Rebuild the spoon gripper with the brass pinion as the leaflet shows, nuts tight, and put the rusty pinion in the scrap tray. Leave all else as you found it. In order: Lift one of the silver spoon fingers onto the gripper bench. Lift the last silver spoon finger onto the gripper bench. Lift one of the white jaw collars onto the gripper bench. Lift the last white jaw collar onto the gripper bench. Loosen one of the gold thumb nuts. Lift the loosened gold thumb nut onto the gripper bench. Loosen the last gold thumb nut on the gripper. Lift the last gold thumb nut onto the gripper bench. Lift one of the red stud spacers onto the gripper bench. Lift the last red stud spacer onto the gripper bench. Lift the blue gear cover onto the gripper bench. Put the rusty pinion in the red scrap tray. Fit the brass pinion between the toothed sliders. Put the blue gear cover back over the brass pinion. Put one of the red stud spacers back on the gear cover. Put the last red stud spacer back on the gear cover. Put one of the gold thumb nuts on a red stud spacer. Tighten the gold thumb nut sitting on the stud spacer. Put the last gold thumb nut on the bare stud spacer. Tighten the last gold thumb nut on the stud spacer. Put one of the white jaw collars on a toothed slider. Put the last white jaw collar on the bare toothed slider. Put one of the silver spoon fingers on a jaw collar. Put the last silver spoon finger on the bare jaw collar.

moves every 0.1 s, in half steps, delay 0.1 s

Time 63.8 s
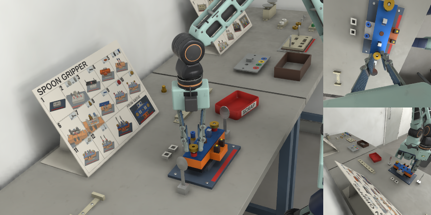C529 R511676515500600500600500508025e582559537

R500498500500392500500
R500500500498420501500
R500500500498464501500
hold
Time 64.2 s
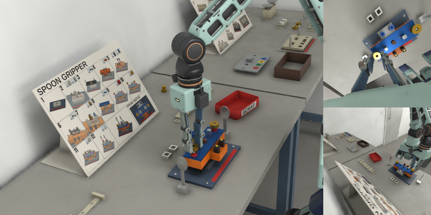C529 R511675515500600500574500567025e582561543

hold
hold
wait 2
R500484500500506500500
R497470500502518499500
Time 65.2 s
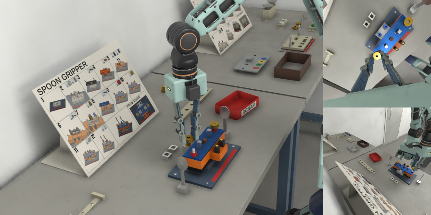C529 R505668517500600500597500526025e581560539

R425502522500600500500
R424502521501600502500
R427502521501600502500e448530493
R431506520501600502500
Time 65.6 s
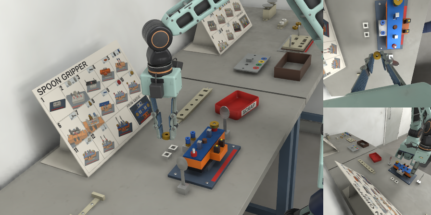C529 R489668522501600500588499453025e569566538

R449524516501600502500
R469546510501600502500
R487564503501600502500
R497574503500600500500
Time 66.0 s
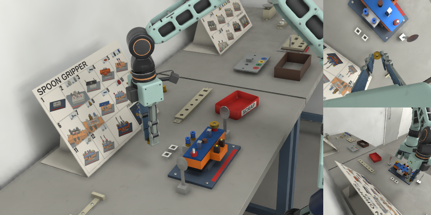C529 R481677524500600500531500405025e561571534

R500576500500598500500
R502574499501596502500
R502562499501580502500
R501546502501560502500
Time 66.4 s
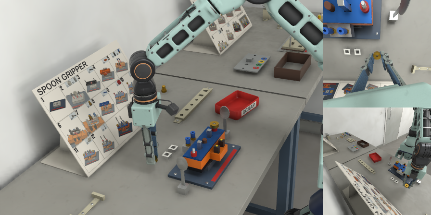C529 R481693524500600500465500406025e555575529

R501534502500534500500
R502526499
R500514500
hold
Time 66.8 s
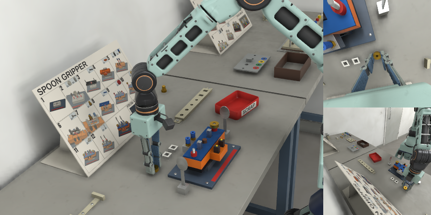C529 R482698524500600500451500413025e553577528

R500504500
hold
R500500500
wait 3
R500500500500500500513
hold
hold
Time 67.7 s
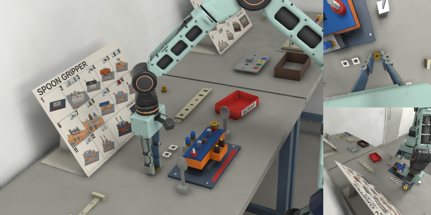C529 R482698524500600500451500413030e553577528

hold
hold
hold
R500484500500504500500
R501464502500514500500
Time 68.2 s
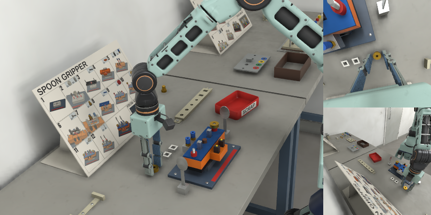C529 R482698524500600500451500413038e553577528

R505438503500538500500
R512422508500562500500
R526416513500578500500
R542422520500586500500
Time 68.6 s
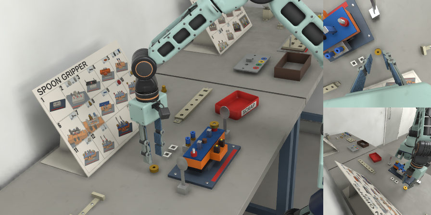C529 R484684525499600500425500434038e561569524

R557436528499590498500
R570452535500590497500
R581472539500586497500
R588484541500582500500
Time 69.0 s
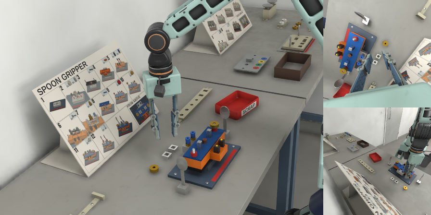C529 R495672531500600500401500487038e572561521

R591494545502576499500
R591498545500574497500
R587502543500570497500
R579506539500564497500
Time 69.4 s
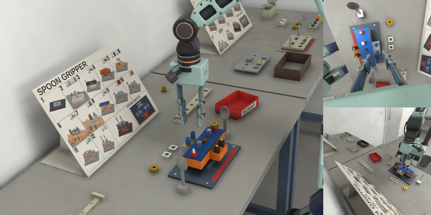C529 R516670541499600500414499550038e590553520

R564508531502554499500
R543510521502540499500
R522506511500522497500
hold
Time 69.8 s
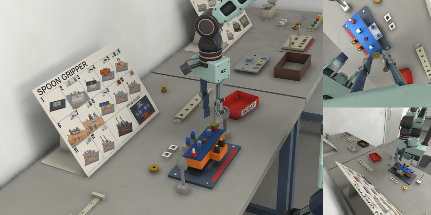C529 R529672547500600500437500578038e595551519

R500500500500500500500
hold
hold
hold
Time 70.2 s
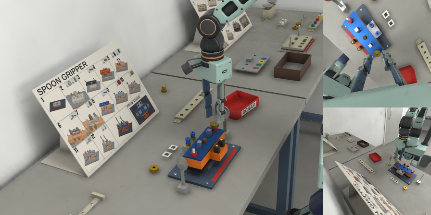C529 R529672547500600500438500579038e595551519

hold
hold
R500512500500500500494
R502524499
R502526499
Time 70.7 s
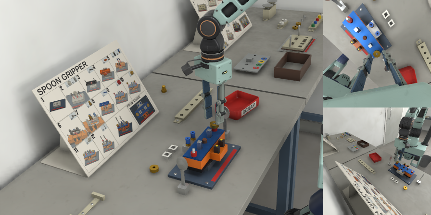C529 R529674547500600500438500578032e594552520

R500522500
R500514500
hold
hold
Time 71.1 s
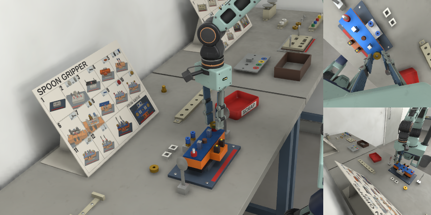C529 R529677547500600500438500578032e592552520

hold
R500500500500500500485
hold
hold
hold
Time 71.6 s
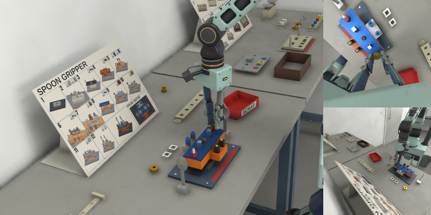C529 R529677547500600500438500578025e592552520

hold
hold
hold
hold
R500500500500454500500
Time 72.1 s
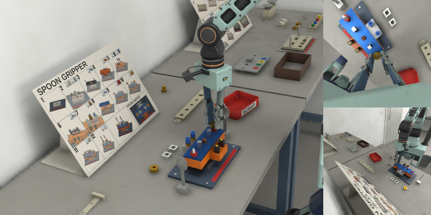C529 R529677547500600500438500578025e592552520

R500500500500408500500
R500500500500392500500
R500500500500390500500
R500500500500390500500
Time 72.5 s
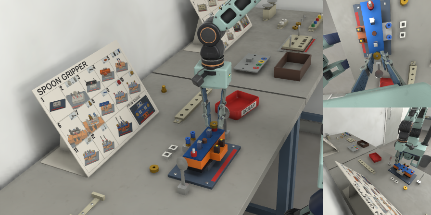C529 R529677547500600500401500516025e592552522

R500500500500388500500
R500500500500388500500
R500500500500390500500
R500500500500388500500
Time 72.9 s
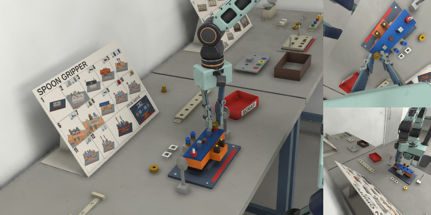C529 R529677547500600500416500446025e593552523

R502500499500388500500
R502500499500390500500
R502500499500390500500
R500500500500392500500
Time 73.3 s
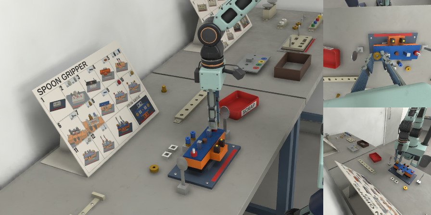C529 R529677547500600500493500400025e594552525

R500500500500390500500
R500500500500388500500
R500500500500390500500
R500500500500392500500
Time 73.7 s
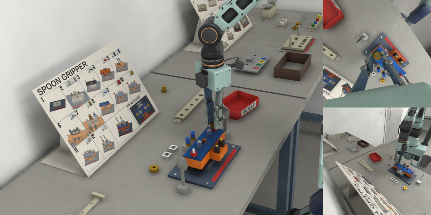C529 R529677547500600500561500421025e594552526

R500500500500392500500
R500500500500390500500
R500500500500388500500
R500500500500388500500
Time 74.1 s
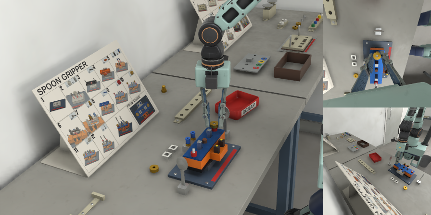C529 R529677547500600500600500501025e595552528

R500500500500390500500
R500500500500390500500
R500500500500396500500
R500500500500434500500
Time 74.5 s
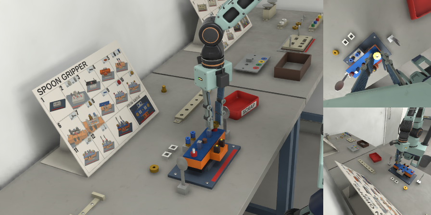C529 R529677547500600500568500573025e596552530

R500500500500476500500
hold
hold
R499500498500500500510
R499500498500500500507
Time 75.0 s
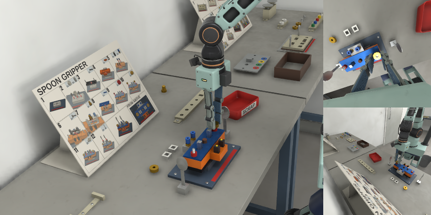C529 R529677547500600500560500580025e596552530

hold
hold
R501500502500508500500
R501500502500544500500
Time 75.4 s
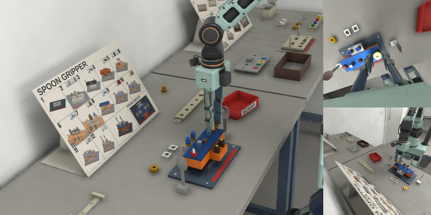C529 R529677546500600500561500580032e596552530

R500500500500582500500
R500500500500600500500
R500498500500604500500
R500498500499604498500
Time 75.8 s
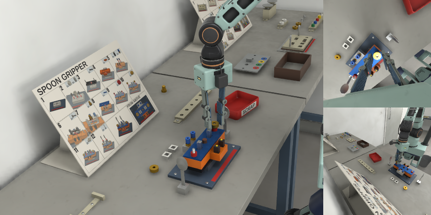C529 R529677547500600500595500531032e595552528

R500500500499606498500
R500502500500606500500
R500500500502604499500
R500500500502604499500
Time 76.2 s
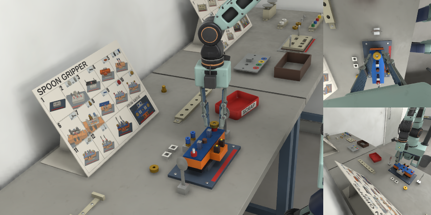C529 R529677547500600500589500454032e594552527

R498500501500604500500
R500500500500604500500
R500500500500606500500
R500500500500606500500
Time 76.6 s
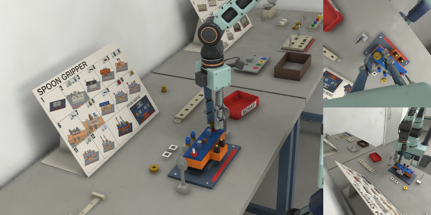C529 R529677547500600500531500405032e594552525

R500500500500604500500
R500500500500606500500
R500500500500606500500
R500500500500604500500
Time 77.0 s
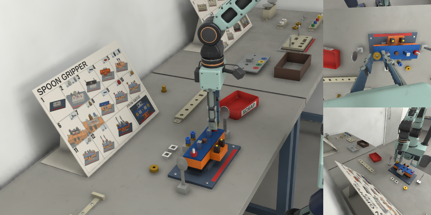C529 R529677547500600500454500411032e593552523

R500500500500604500500
R500500500500604500500
R500500500500602500500
R500500500500604500500
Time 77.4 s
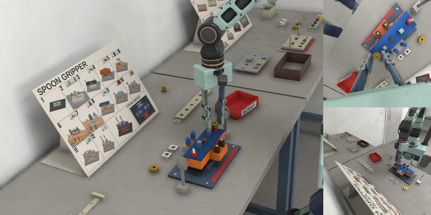C529 R529677547500600500405500470032e593552522

R500500500500604500500
R500500500500606500500
R500500500500602500500e498500501
R500500500500604500500
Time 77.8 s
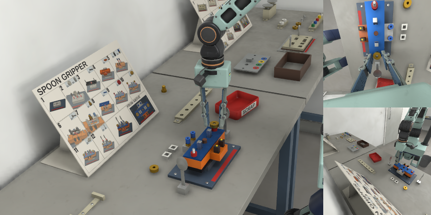C529 R529677547500600500411500545032e592552521

R501500502500606500500
R502500499500604500500
R500500500502598499500
R500500500500560500500
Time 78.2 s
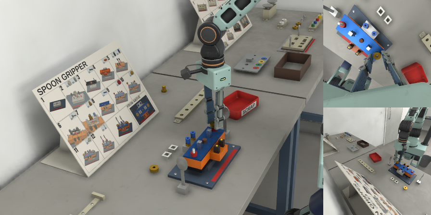C529 R529677547500600500469500595032e592552519

R499500498500522500500
R500500500
hold
R500500500500498500486
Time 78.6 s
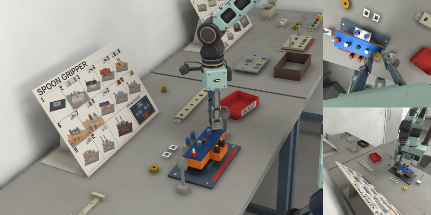C529 R529677547500600500487500599032e592552519

R500500500
hold
hold
hold
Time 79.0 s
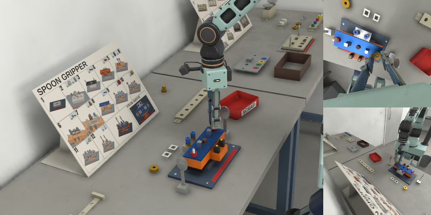C529 R529677547500600500486500599025e592552519

hold
R500500500500492500490
R500500500500456500500
R500500500500418500500
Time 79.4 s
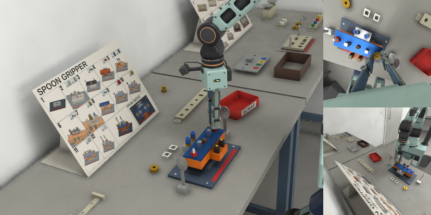C529 R529677547500600500480500598025e592552520

R500500500500398500500
R500500500500394500500
R500500500500396500500
R500500500500396500500
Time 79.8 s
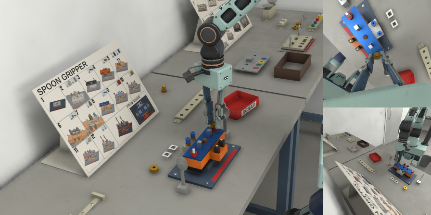C529 R529677547500600500419500558025e592552521

R500500500499396498500
R500500500499394498500
R500500500500396500500
R500500500500396500500
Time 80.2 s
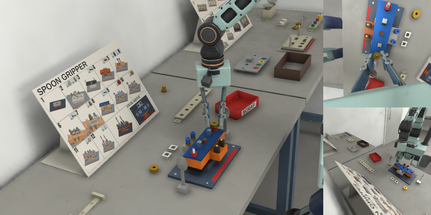C529 R529677547500600500400500493025e593552522

R500500500500394500500
R500500500500394500500
R500500500500396500500
R500500500500396500500
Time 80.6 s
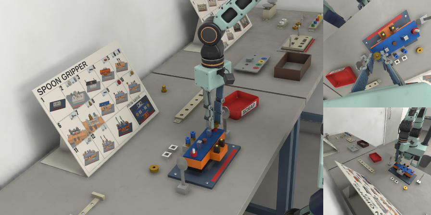C529 R529677547500600500434500425025e593552524

R500500500500396500500
R500500500500396500500
R500500500500396500500
R500500500500394500500
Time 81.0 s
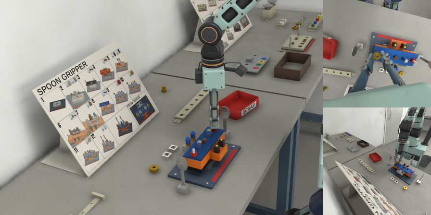C529 R529677547500600500516500401025e594552525

R500500500500394500500
R500500500500398500500
R500500500500396500500
R500500500500394500500
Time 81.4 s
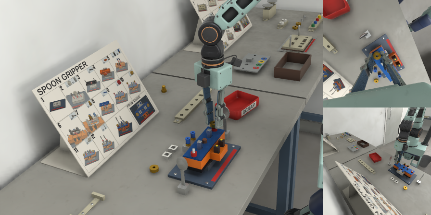C529 R529677547500600500581500441025e595552527

R500500500500394500500
R500500500500394500500
R500500500500396500500
R500500500500396500500
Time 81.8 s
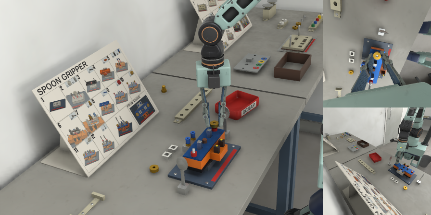C529 R529677547500600500599500515025e595552529

R500500500500394500500
R500500500500402500500
R500500500500440500500
hold
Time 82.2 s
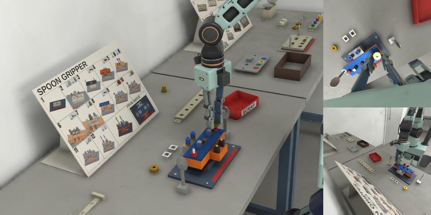C529 R529677547500600500563500577025e596552531

hold
R500500500500500500500
R500500500500500500510
R500500500500500500507
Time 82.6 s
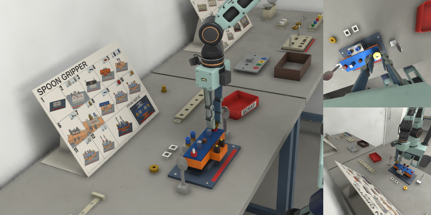C529 R529677547500600500560500580025e596552531

hold
hold
R500500500500506500500
R500500500500544500500
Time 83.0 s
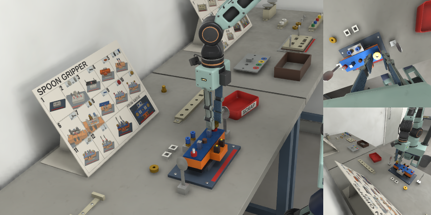C529 R529677547500600500561500579032e596552530

R500500500500584500500
R499500498500602500500
R500500500500604500500
R500500500500604500500
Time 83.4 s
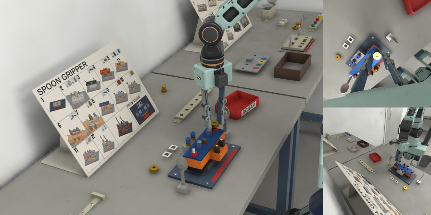C529 R529677547500600500595500530032e595552529

R500500500500604500500
R500500500500606500500
R500500500500606500500
R500500500499604498500
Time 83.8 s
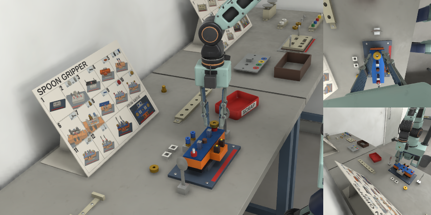C529 R529677547500600500593500464032e595552527

R500500500499604498500
R500500500502606499500
R500500500502606499500
R500500500500602500500
